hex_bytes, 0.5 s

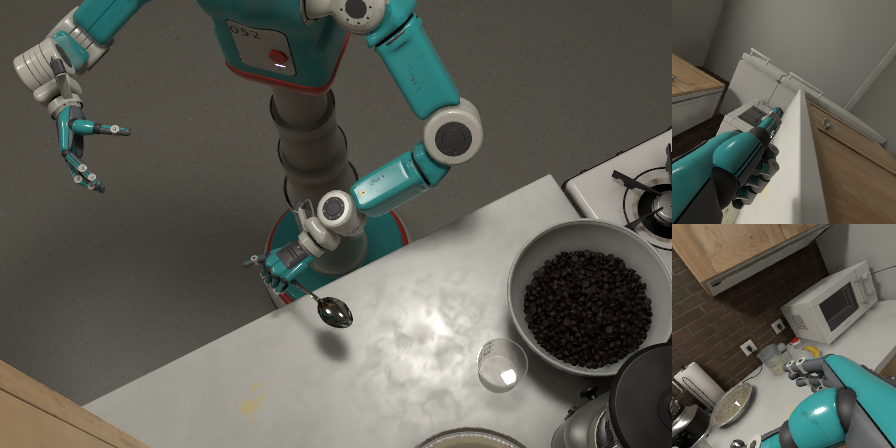R -369 936 516, 91 14 -39, -41 11 -91, 63, tips 10 -8 81, 14 69 82, 3 70 83, -8 70 80, -19 69 68. L -208 1228 444, -39 86 -34, 72 51 47, 0, tips 42 -63 52, 15 -30 41, 4 -31 40, -8 -30 38, -19 -31 47. Camera 2162, -8 91 40, 100 9 0

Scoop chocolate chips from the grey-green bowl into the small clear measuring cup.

8007FC7FB7FF80080000080080080080080080080080080080080080080080080066E5C5737AA86FE4AFFFF8008008008048017E68008007EF8027FE7E67FE8087F4
